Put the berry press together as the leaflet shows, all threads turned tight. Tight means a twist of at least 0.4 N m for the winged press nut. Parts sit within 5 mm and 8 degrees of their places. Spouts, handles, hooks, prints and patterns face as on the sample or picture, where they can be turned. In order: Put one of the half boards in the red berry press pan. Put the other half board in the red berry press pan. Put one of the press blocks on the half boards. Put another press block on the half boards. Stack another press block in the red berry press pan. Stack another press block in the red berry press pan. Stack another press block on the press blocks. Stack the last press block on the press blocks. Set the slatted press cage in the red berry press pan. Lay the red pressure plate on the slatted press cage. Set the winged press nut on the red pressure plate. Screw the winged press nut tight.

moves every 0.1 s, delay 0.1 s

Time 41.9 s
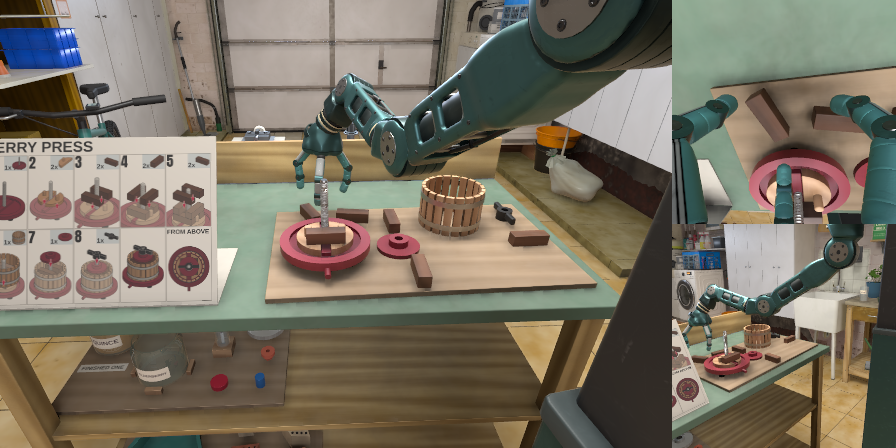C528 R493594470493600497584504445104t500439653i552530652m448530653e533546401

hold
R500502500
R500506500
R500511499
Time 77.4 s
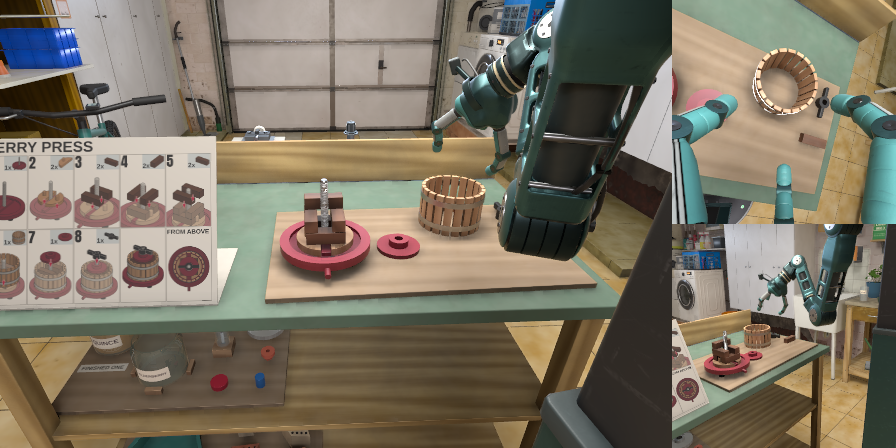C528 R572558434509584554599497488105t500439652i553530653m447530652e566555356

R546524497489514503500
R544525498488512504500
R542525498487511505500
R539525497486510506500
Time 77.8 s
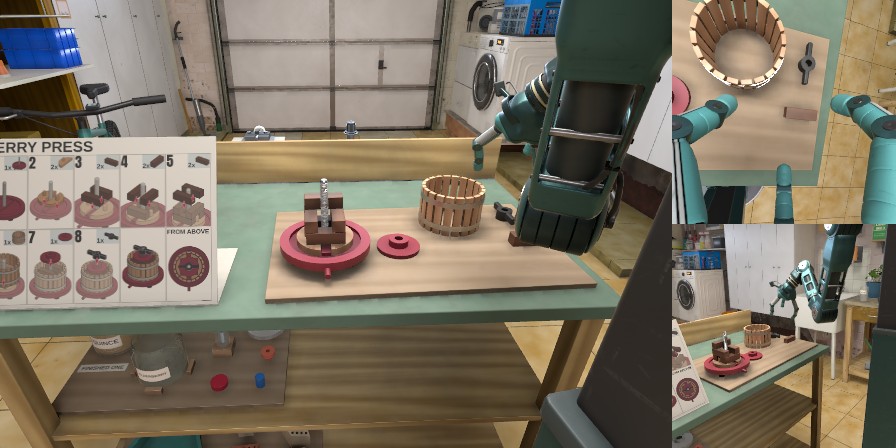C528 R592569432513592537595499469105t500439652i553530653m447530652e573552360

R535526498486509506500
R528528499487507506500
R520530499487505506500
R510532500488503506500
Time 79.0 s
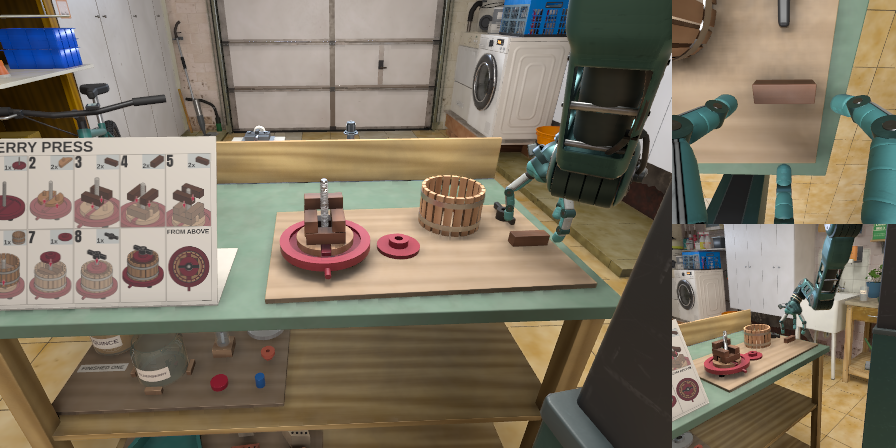C528 R608595431500600500590500456105t500439652i553530653m447530652e584544371

R500516499
R499520500501500499500t500504500i498499500m502499500
R499520500t500509500i493496500m507496500
R500518500t500512500i490494500m510494500
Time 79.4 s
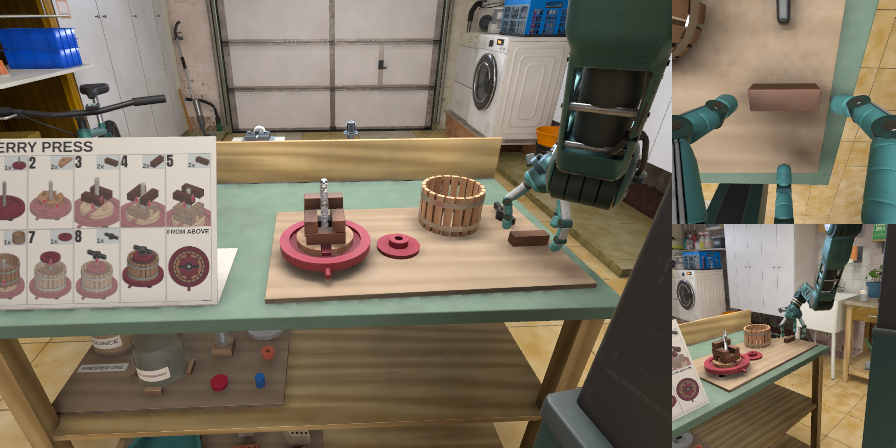C528 R608602431500600500590500456103t500441652i552530653m448530652e584545370

R500512500i490494500m510494500
R500506500t500501500i499500500m504498500
R500504499t500493500i501501500m504498500
Rt500502500i496498500
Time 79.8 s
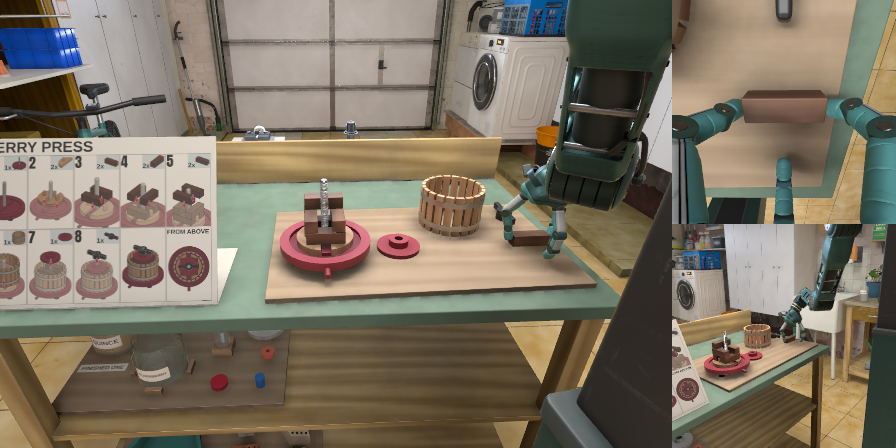C528 R608606431501600501590500456087t500447653i547527652m457525652e584545370

Rt500507499i491495499m507496499
Rt500513499i486492498m511494498
Rt500510499
Rt500512499i486492498m508496498
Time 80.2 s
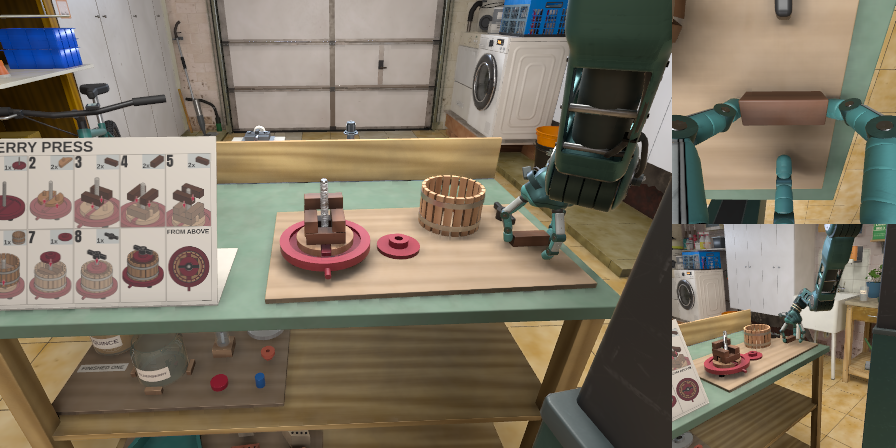C528 R608607431500600500590500456079t500448652i545526652m466520651e584545370

R500498500m504498499
R498495500m502499500
R495490500
R485485498
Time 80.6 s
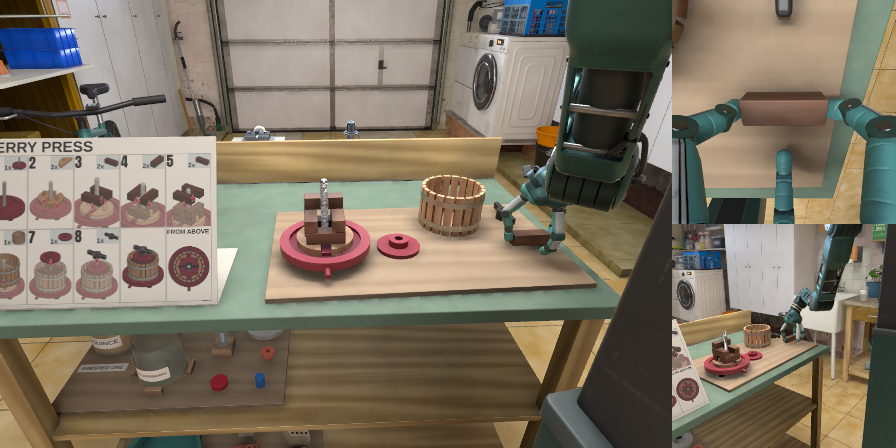C528 R607605431500600500590500456075t500448652i545526652m471517650e583546370

R474482496
R462483494
R454484493
R450485492
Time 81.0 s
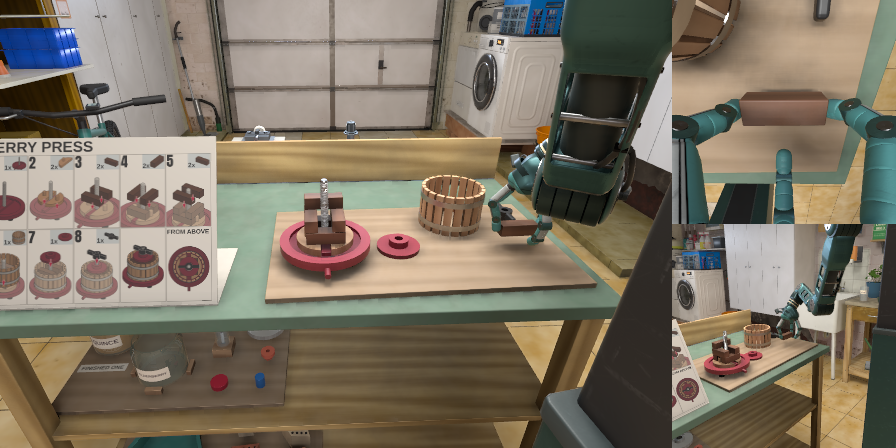C528 R594598429501600501590500456075t500448652i545526652m471517650e574551364

R449486492
R450486493
R450486493
R450486492
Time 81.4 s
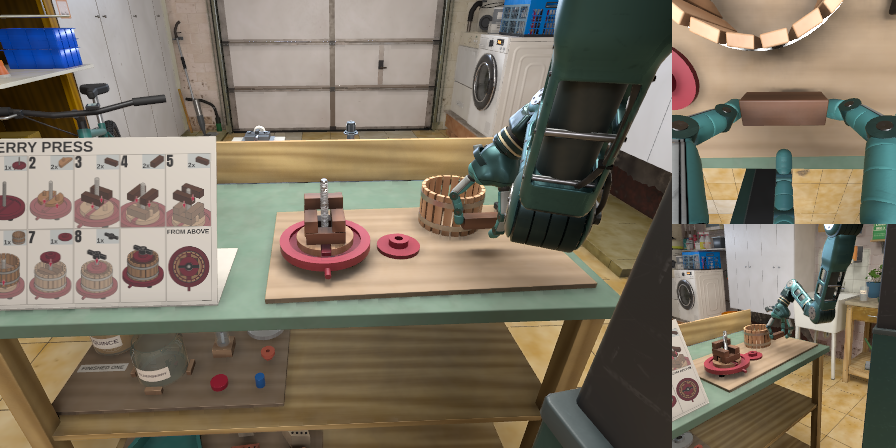C528 R572592425501600501590499456075t500448652i545526652m471517650e564555357

R450486492
R450486492
R449486492
R449486493
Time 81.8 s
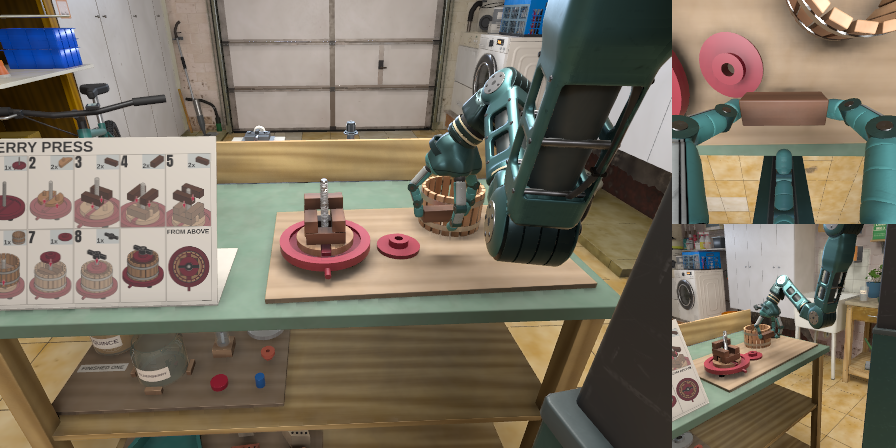C528 R550585420501600501590499456075t500448652i545526652m471517650e557556353

R450486493
R450486493
R450486492
R450486492i486493499
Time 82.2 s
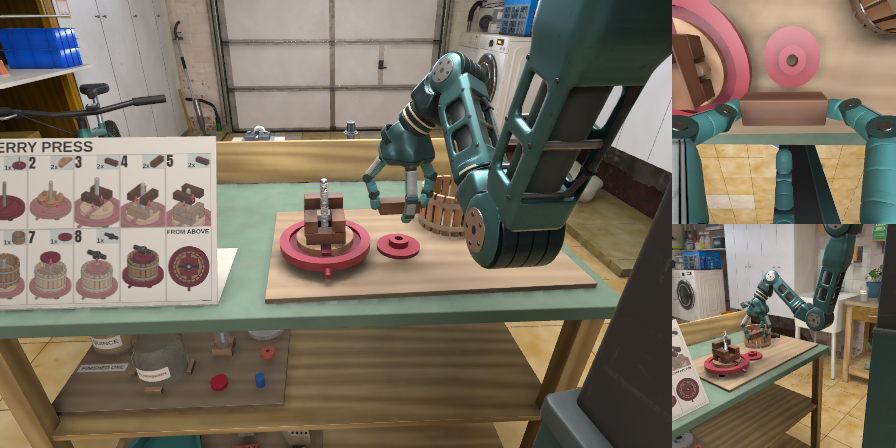C528 R528579417501600501590499456075t500448652i545526652m471517650e552556353

R450486493i486493499
R451487494500499501500i486493499
R456491495i486493498
R466498500i485493498
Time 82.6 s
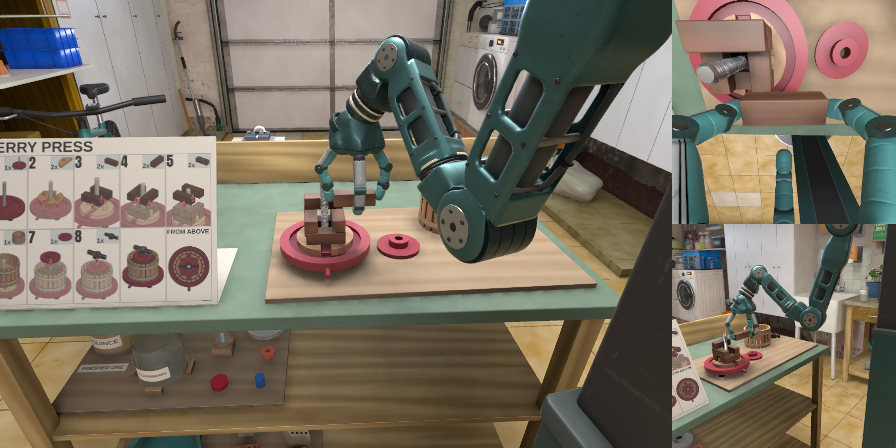C528 R506574413501600500590500457075t500449652i545526653m471517650e544554357

R477505504i485493498
R489509506i485493498
R497509506i485494498
R500506504i485494498
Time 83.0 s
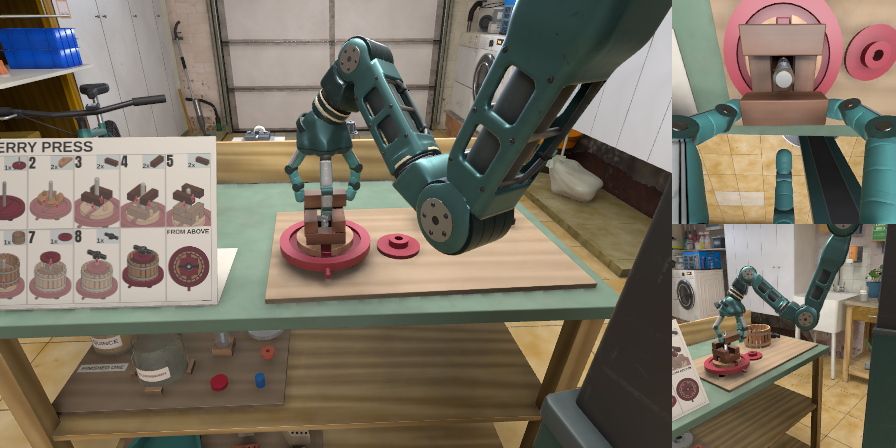C528 R498576414501600500590499457075t500449652i545526652m471517650e541554358

Ri485494498
Ri485494498
Ri485494498
R500500500i485494498
R500503500i485494498
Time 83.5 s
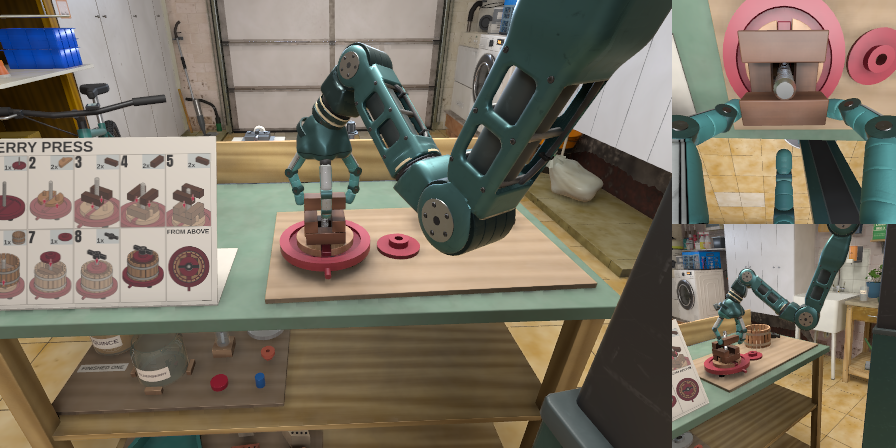C528 R498577415500600500590500457075t500449652i545526652m471517650e542554358

R500507500500501500500i485494498
R500511499i485494498
R501513499i485494498
R501511500i485494498
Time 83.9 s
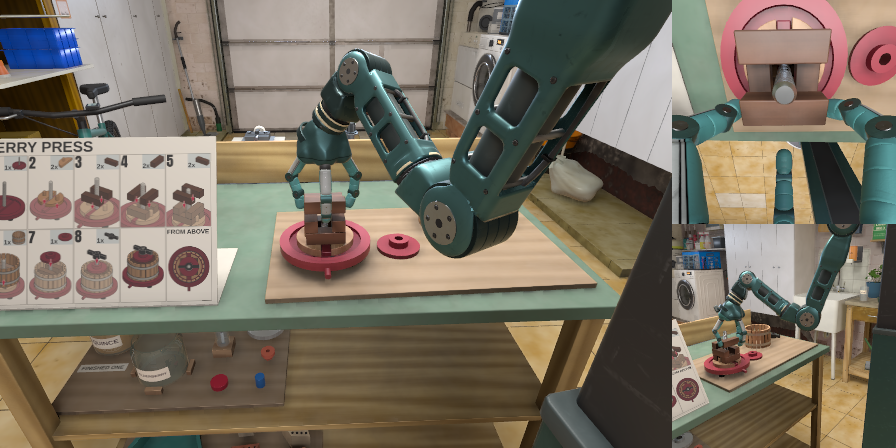C528 R497581415500600500590500456075t500449652i545526652m471517650e543554356

R500507500t500508499i489496499
Rt500503500i496499500
R500501500t500499500i501500500
Rt500499500i501501500m499501500
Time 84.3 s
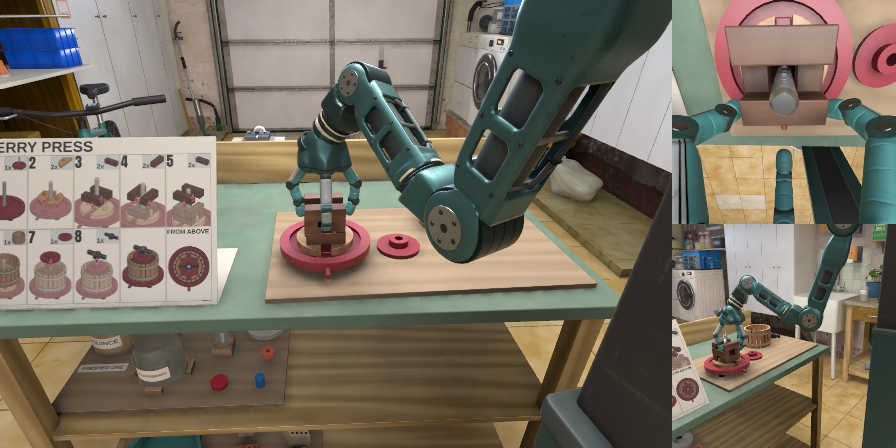C528 R498583415500600500590500456077t500447652i546527652m471517650e543555355

Rt500498500i501501500m498501500
Rt500498500i502501500m497502500
Rt500494500i505503500m493504501
Rt500491500i508505500m484509501
Rt500494500i506503500m482510502
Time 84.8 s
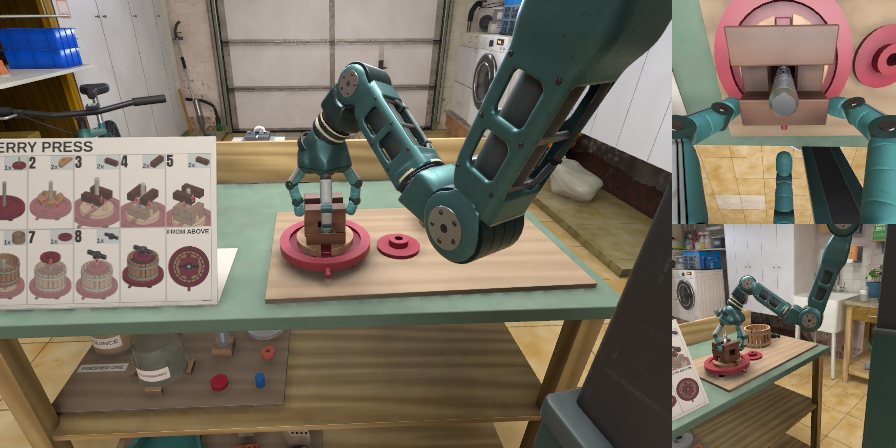C528 R498583415500600500590500456090t500441653i551529653m463521651e543555355

Rt500498500i502501500m486508501
Rt500502500i498499500m492505500
hold
Rm498501500
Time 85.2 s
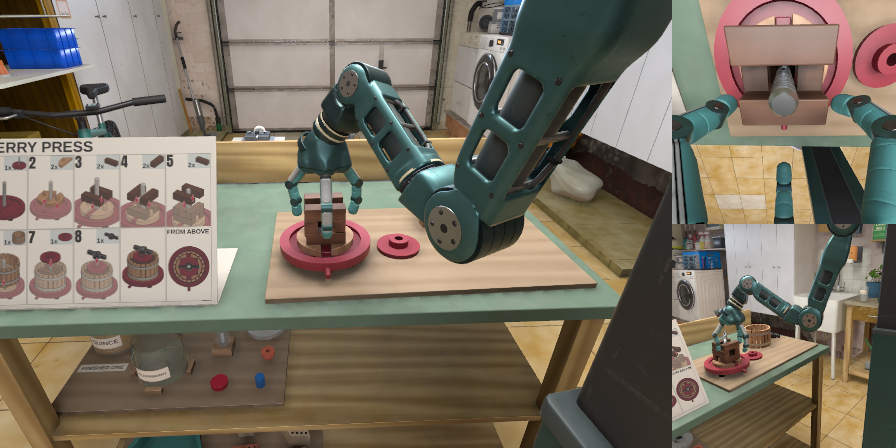C528 R498583415500600500590500456102t500440652i552530653m449529652e543555355

hold
hold
R500494500t500495500i504502500m495503500
R501487500500501500500t500489500i509505500m491505500
R503478501502501501500i509505500
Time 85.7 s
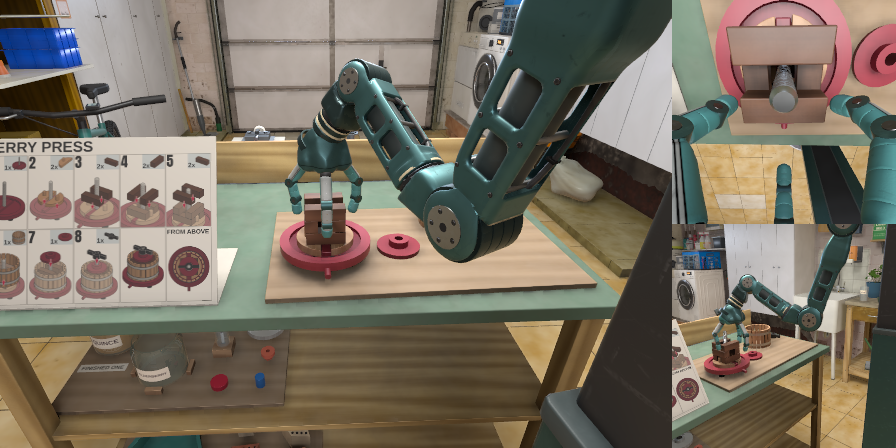C528 R498581415500600500589500455111t500436653i555532653m445532653e543554356

R506472504504502502500
R513472507507504504500
R519474510511505506500m499501500
R524476512514507508500
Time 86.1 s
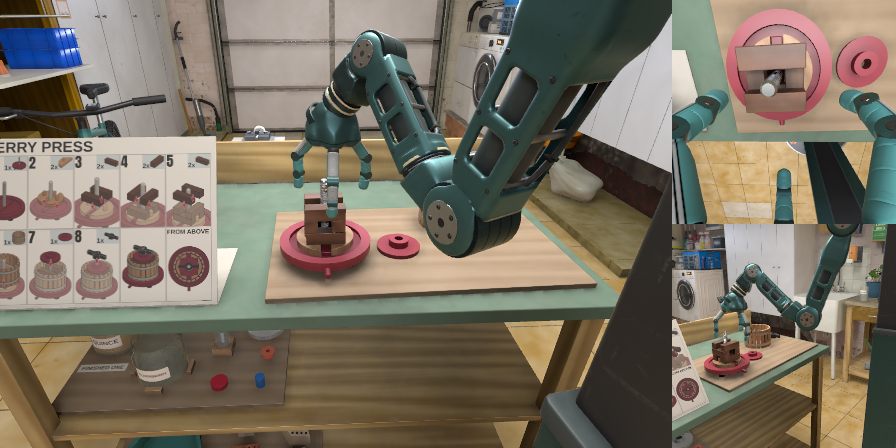C528 R503569418494599511587511451123t500430653i561535653m440535652e545555357

R526477514515508508500
R528479515515508507500
R529480517515508506500
R532481518515509506500
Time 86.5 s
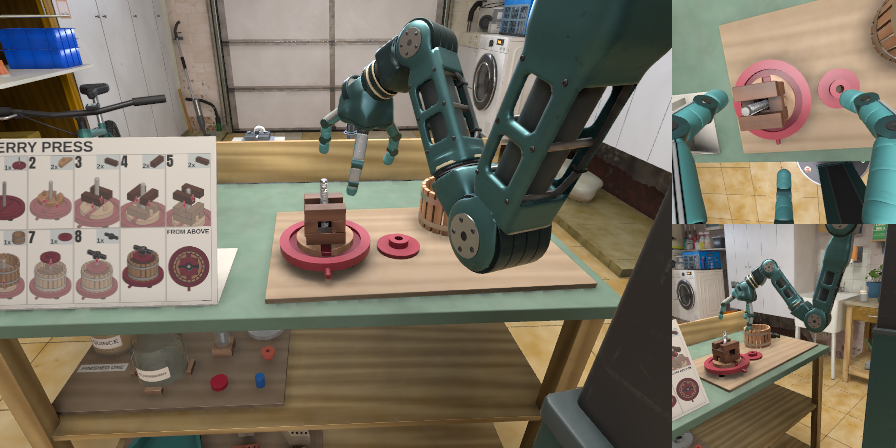C528 R514559426485593534578533446124t500430653i561535653m439535653e551557351

R535483520514511505500
R538487523511512503500
R541491525509513502500
R543497527504513501500
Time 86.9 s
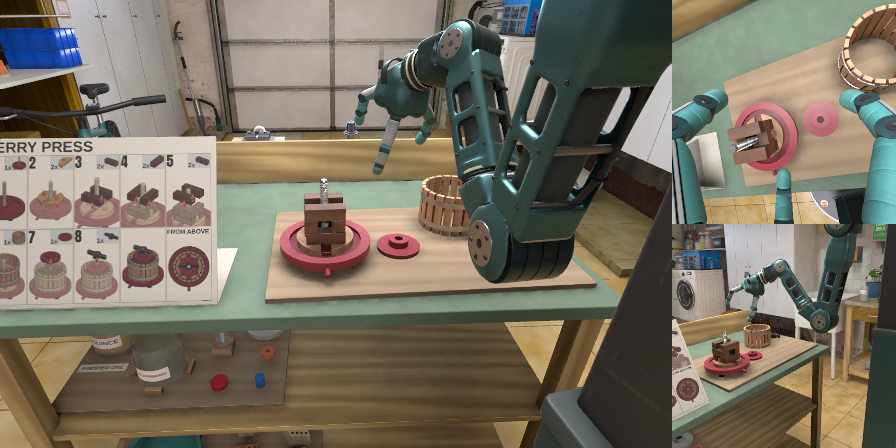C528 R531552437487584553565547441124t500430653i561535653m439535653e555557348

R543504528498513500500
R541510527493513499500
R538515525489512499500
R534518523486511500500
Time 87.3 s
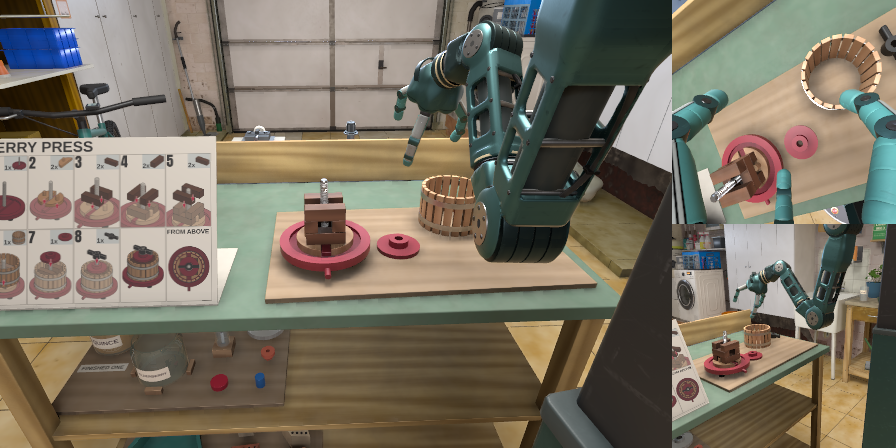C528 R549556449497589546553541425124t500430653i561535653m439535653e557555358

R531520521484510501500
R528520518483509501500
R526520517483508501500
R524521517483507501500
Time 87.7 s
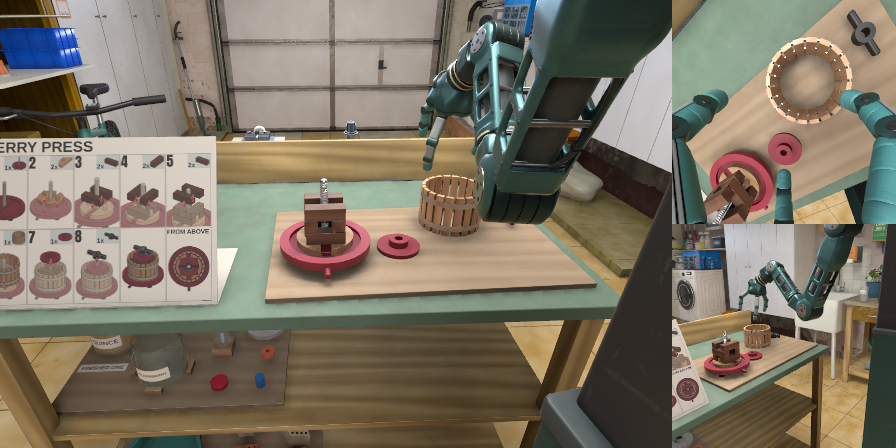C528 R562566457500598522541520411124t500430653i561535653m439535653e561549373

R522522516484506501500
R518523512487505501500
R513523508491504501500
R507519504495503500500
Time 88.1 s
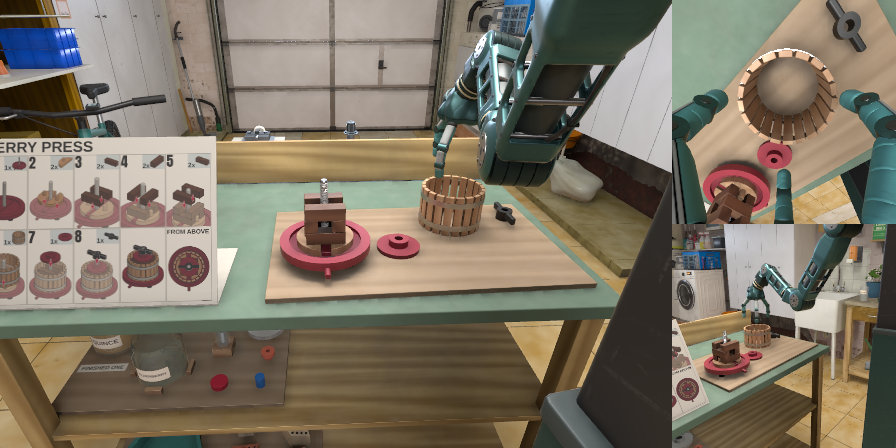C528 R570576462500600501533502406124t500430653i561535653m439535653e565542383

R502514501
R500508500
hold
hold
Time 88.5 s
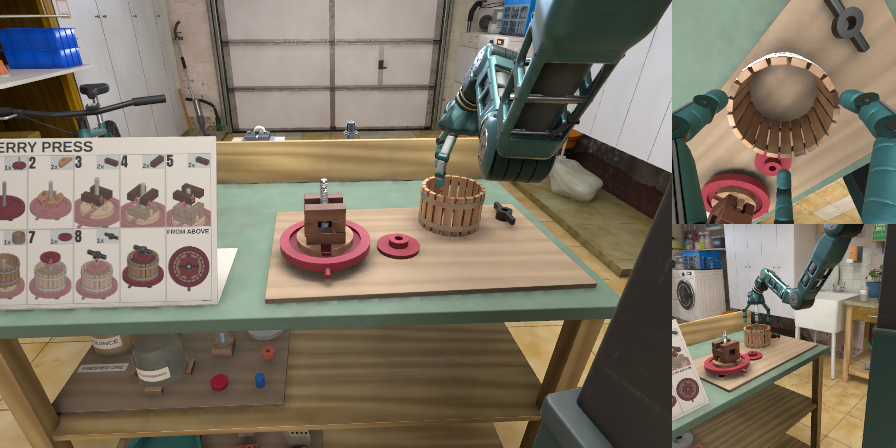C528 R570580462500600500532500405124t500430653i561535653m439535653e565542384

hold
Rt500494499i506503499m494503499
Rt500480495i517510495m483510495
Rt500472490i527516489m473516489
Rt500471486i528516486m472516486
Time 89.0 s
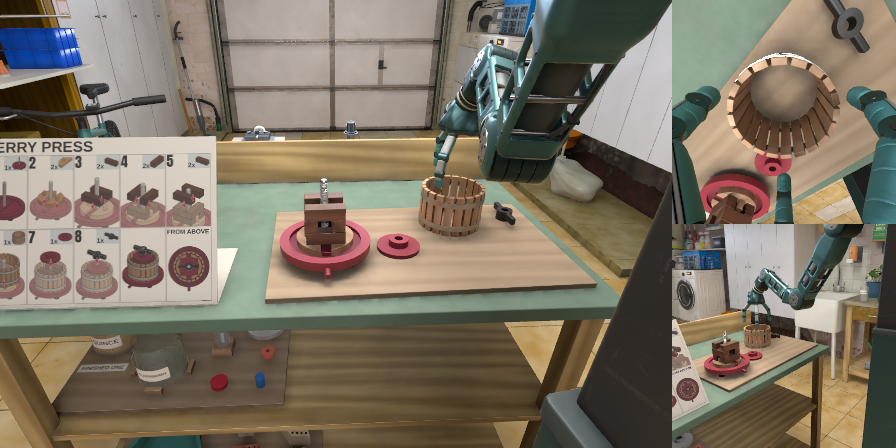C528 R570580462500600500532500405148t500412648i575544649m425544649e565542383

Rt500480487i519511488
Rt500490493
Rt500496496
hold
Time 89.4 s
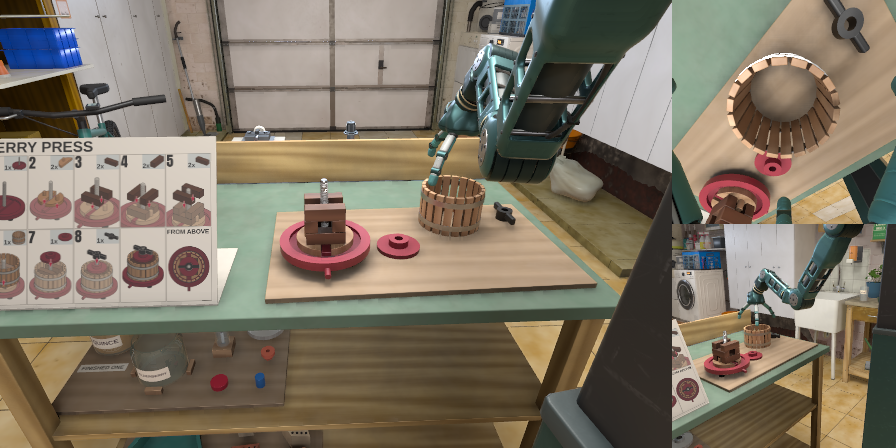C528 R570580462500600500532500405148t500392636i593554638m406554638e565542383

R499501500t500506505i497498502m502499501
R499504500t500512510i492495506m507496505
R500509500t500513510i489494508m510494507
R500516500t500512508i490494507m510494507
R499521501500499500500t500510506i492495506m508496505
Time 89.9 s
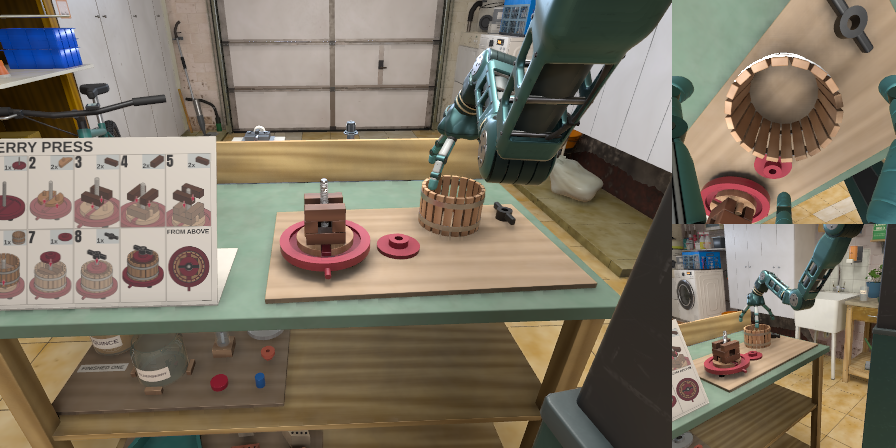C528 R570584462500600500532500405148t500405646i584548645m415549644e564543383

R499521501t500508505i490494507m509495506
R500518500t500507504i490494506m510494507
R500513499t500507503i490494504m510495506
R500507499t500507502i490494502m509495504
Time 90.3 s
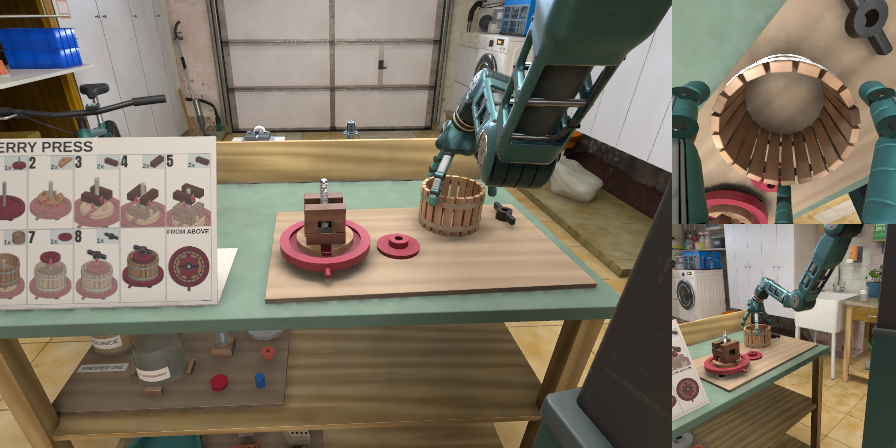C528 R570592462500600500533500406148t500415652i573542652m425543651e564543381

R500502500t500506501i494497501m509495502
Rt500505500i498499500m505497500
Rt500505500i500500501m504498500
Rt500500501i495497501m503498501
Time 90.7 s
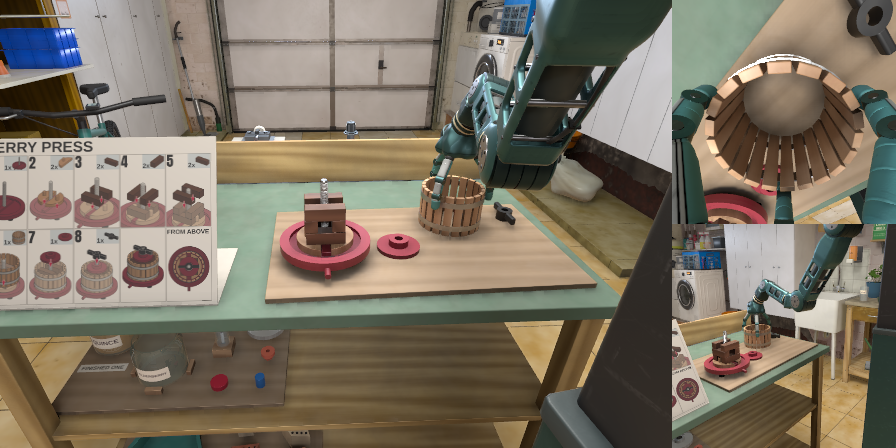C528 R570592462500600500533500406141t500422652i569540652m432539652e564544381

Rt500506503i485491504m513493504
R500500500t500514504i475486504m522488505
Rt500518504i474485504m525486504
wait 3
Rt500516503
hold
hold
R499495499
R496488498500499501500
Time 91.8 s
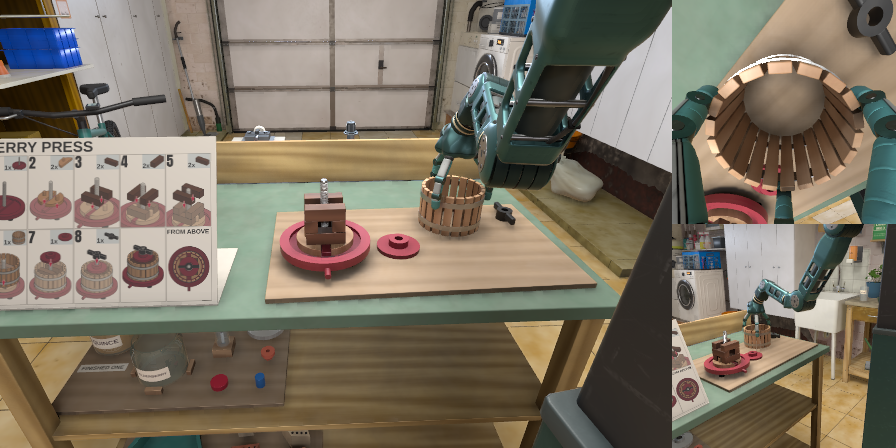C528 R570592462500600500533500406138t500422654i567539653m433539653e564544381

R489477496501497501500
R482467493501496500500
R473463488500494500500
R467463485500492500500
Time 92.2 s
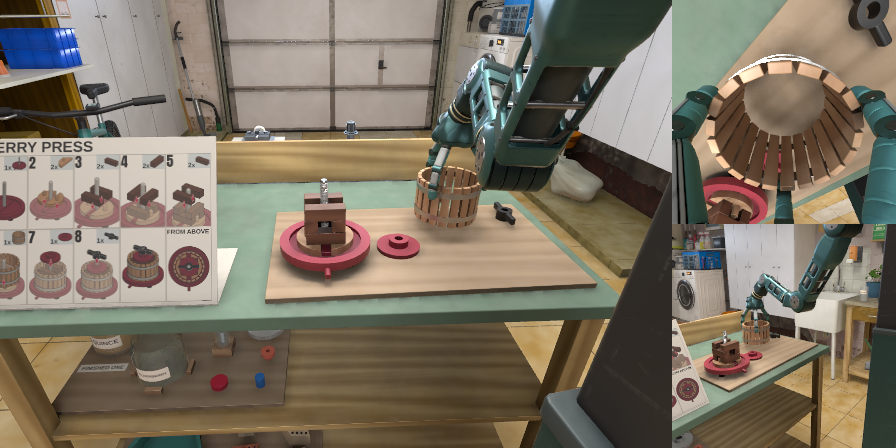C528 R564582460500600501538501407138t500422654i567539653m433539653e562544381

R464464484501491500500
R462464484501491500500
R461466483500491501500
R461467483500491501500
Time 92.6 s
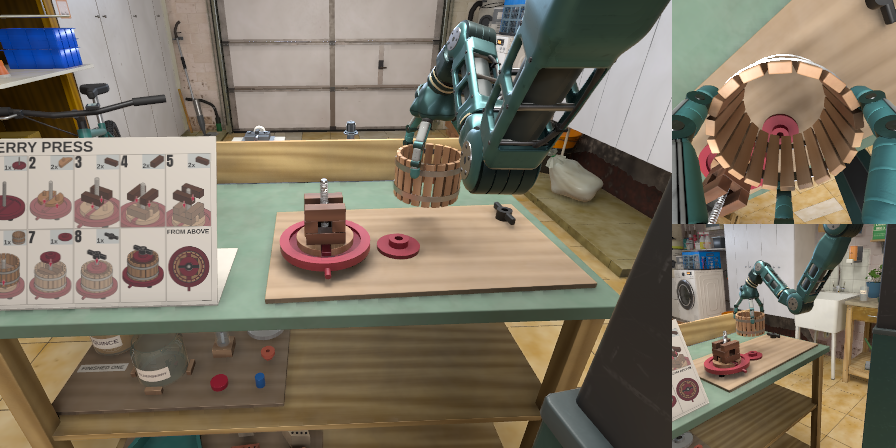C528 R548566452500600502550502413138t500422654i567539653m433539653e556545380

R459469482500491500500
R458471482501490500500
R457473482501489501500
R456476481500489501500
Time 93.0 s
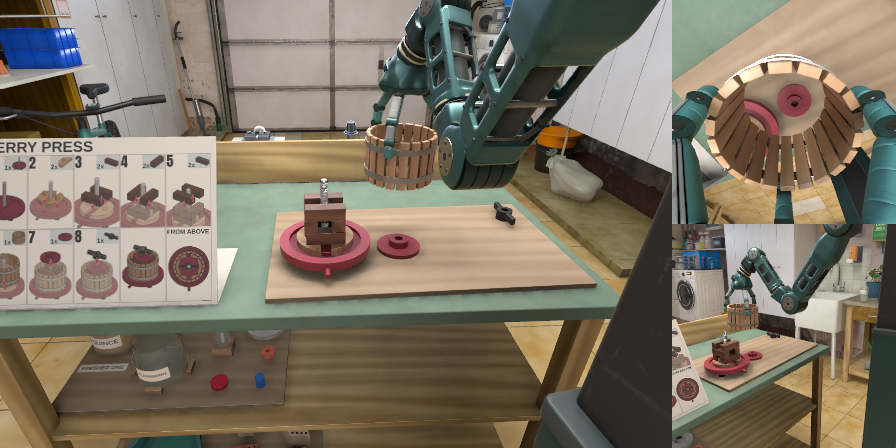C528 R531553444499600504562503422138t500422654i567539653m433539653e548543382

R454479480500490501500
R454482480501489501500
R454486480501489500500
R456490481500490500500
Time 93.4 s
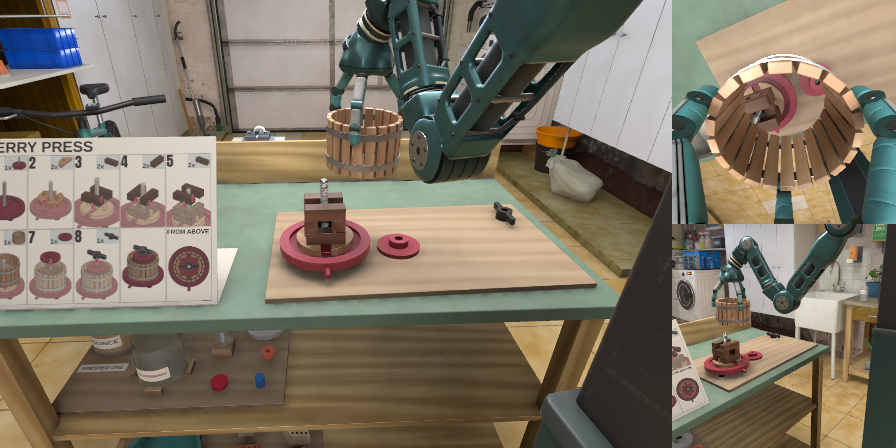C528 R511545435498600504574505433138t500422654i567539653m433539653e537541383

R465497484499492500500
R475505489497494499500
R487510494497496499500
R496510498497499499500
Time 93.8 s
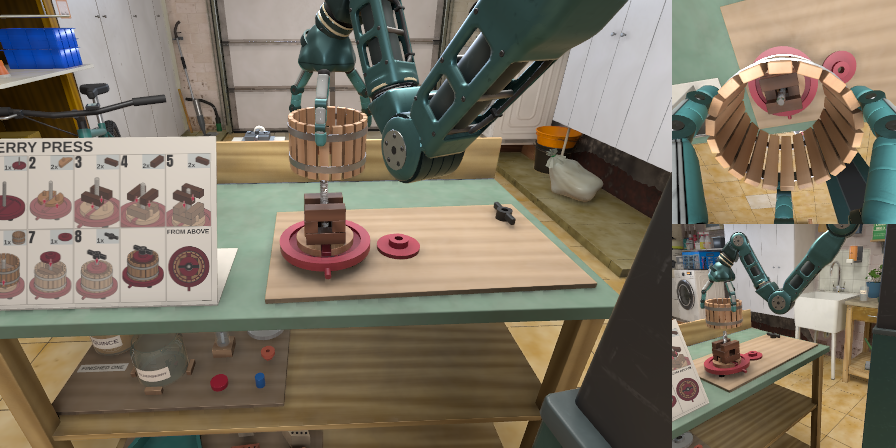C528 R497545428499600502581502442138t500422654i567539653m433539653e531540381

R500506500
hold
hold
hold
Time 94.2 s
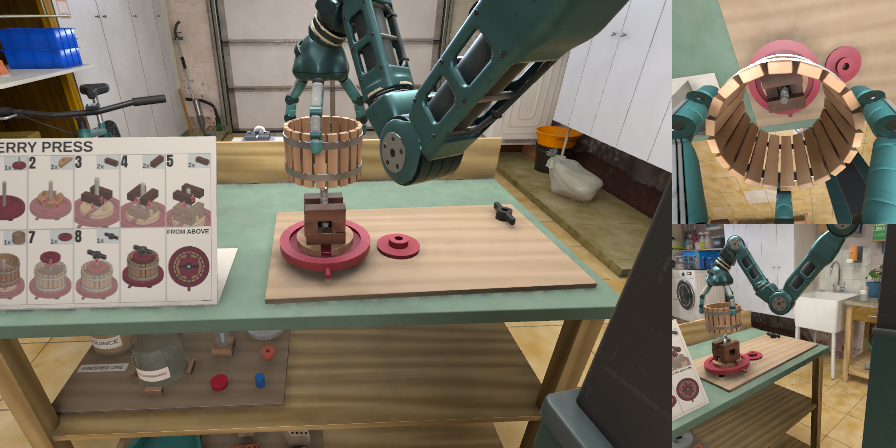C528 R496548428500600500581500442138t500422654i567539653m433539653e531540380

R500501499
R500504500
R501509500
R501514500
R500521499
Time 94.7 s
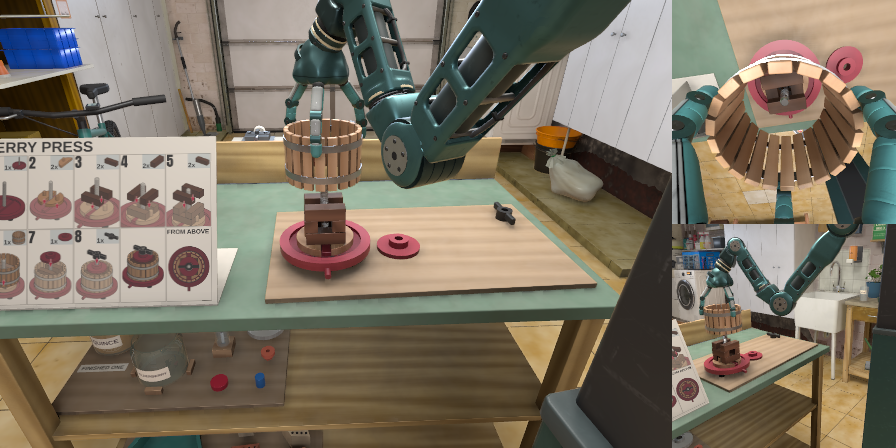C528 R497551428500600500581500442138t500422654i567539653m433539653e532542378

R500527499
R500532500
R500534500
R501535500
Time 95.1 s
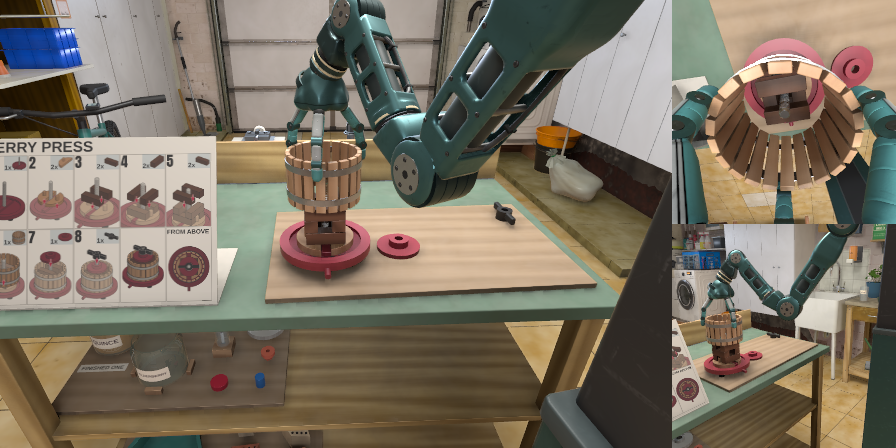C528 R496564428500600500581500442138t500422654i567539653m433539653e536547371

R501534500
R500531499
R500527499
R500520500
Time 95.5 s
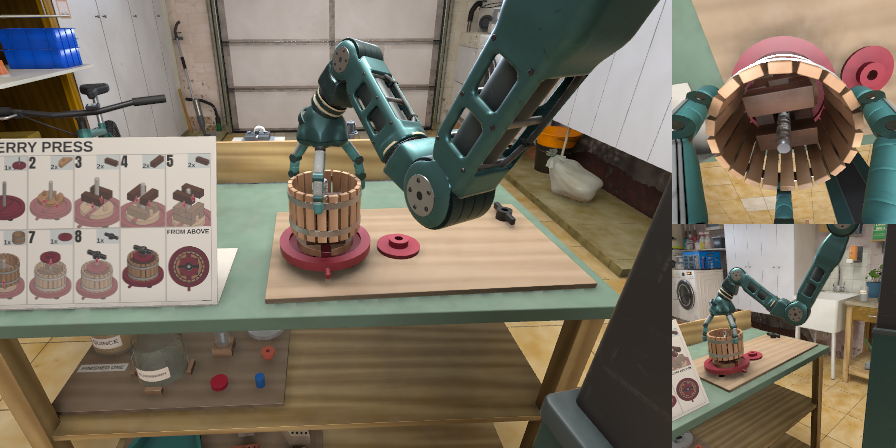C528 R497579428500600500581500442138t500422654i567539653m433539653e539551365

R500514500
R500508499
R500504499
hold
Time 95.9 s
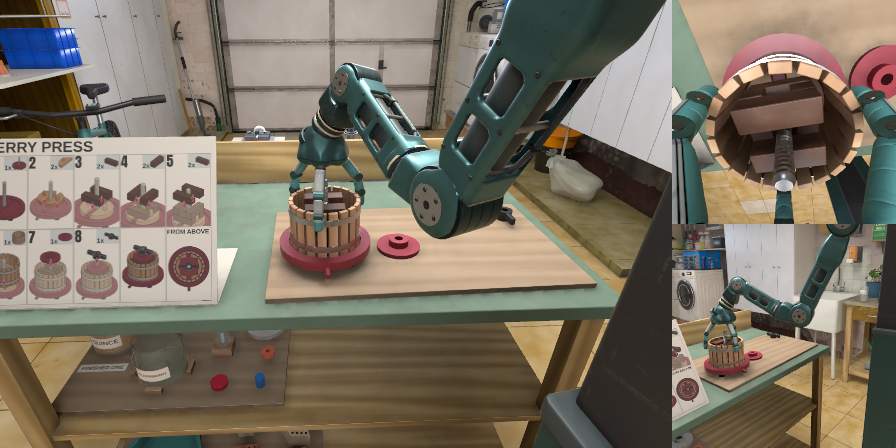C528 R497585428500600500581500442138t500422654i567539653m433539653e540552363

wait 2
R500500500t500512502i481488503m519490503
Rt500504501i494496502m506496502
R501500500t500499500i501500500m499500500
Rt500499500i501501500m499501500
Rt500499500i501501500m499501500
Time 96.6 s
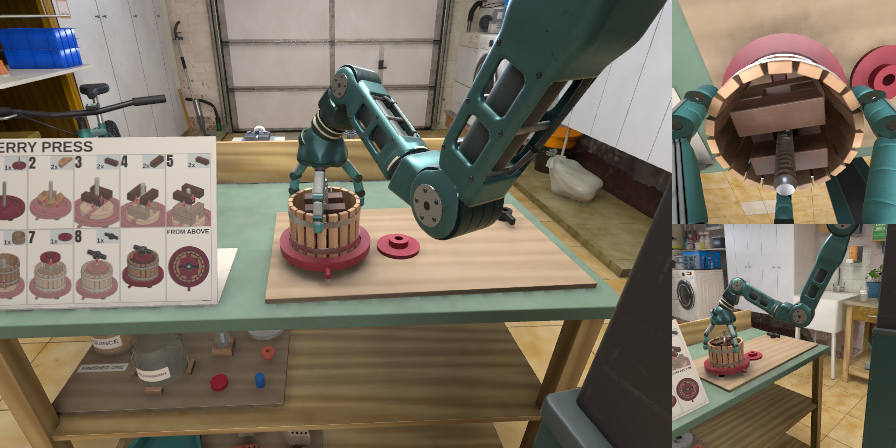C528 R497585428500600500581500442142t500420653i569540652m432539653e540552363

Rt500498501i501501501m498501501
Rt500496500i504503500m496502500
Rt500495499m496503499
R500500500t500496498
Rt500498499
Rt500500499
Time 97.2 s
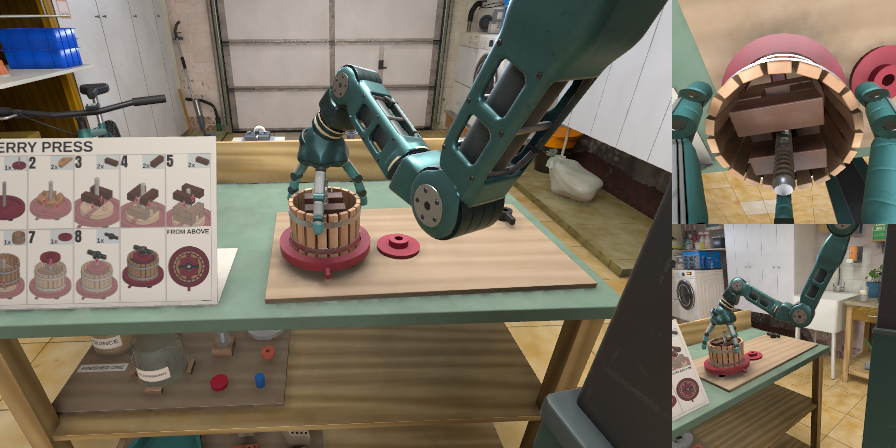C528 R497585428500600500581500442148t500414652i574543652m426543652e540552364

Rt500501500
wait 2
R501495500
R501489500502500501500
R504483500505500502500
